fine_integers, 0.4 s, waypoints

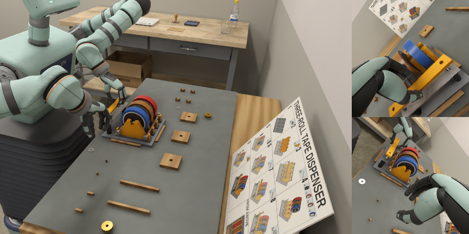R 434 -249 175, 0 0 -100, 32 95 0, 31, tips 12 18 104, 20 61 105, 5 61 105. L 371 1 116, 0 0 -100, -100 0 0, 15, tips 12 -24 105, 19 -51 105, 5 -52 105. Base. Camera 777 -789 621, -18 82 -54, 97 25 5
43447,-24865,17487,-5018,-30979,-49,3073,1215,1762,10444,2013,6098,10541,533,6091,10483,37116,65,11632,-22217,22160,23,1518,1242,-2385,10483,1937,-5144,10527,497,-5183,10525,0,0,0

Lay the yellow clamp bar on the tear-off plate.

43452,-24879,17480,-5019,-30985,-53,3081,1235,1687,10406,1978,6152,10510,530,6097,10479,37242,69,10593,-22278,22150,159,17,1380,-3808,10095,1829,-4368,10258,455,-4598,10338,17,2,2
